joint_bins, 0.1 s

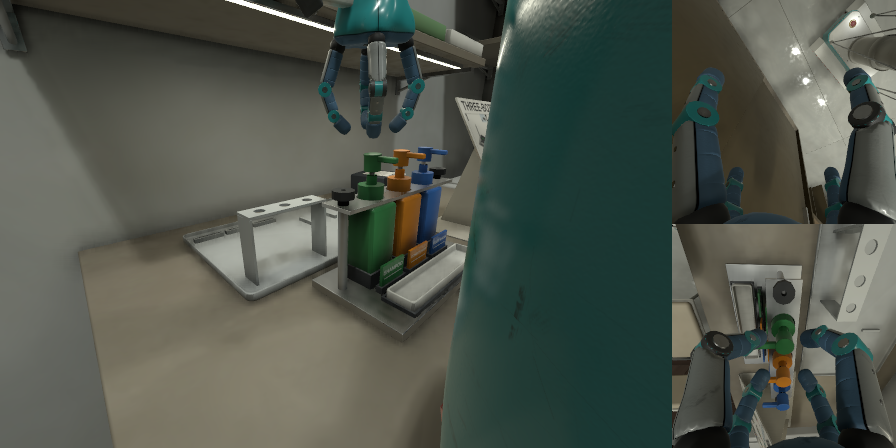R joints 56 111 -34 141 -67 93 -70, 260 -392 223, 3 -13 -99, 51 -85 13, 46, tips 0 -30 124, 29 0 123, 0 29 123, -29 0 124. L joints 84 96 -58 114 -66 103 -48, 358 397 278, 0 0 -100, 0 -100 0, 126, tips 0 73 123, 73 0 123, 0 -73 123, -73 0 123. Torso joints 479. Base. Head -60 20. Camera 123 -80 223, 47 -81 -35, -86 -51 0

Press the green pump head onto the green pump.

140 108 132 129 135 144 150 186 128 121 128 135 128 128 128 135 128 121 128 128 128 128 128 128 128 128 128 255 128 128 128 128 128 128 128 128 128 128 128 128 128 128 128 128 128 128
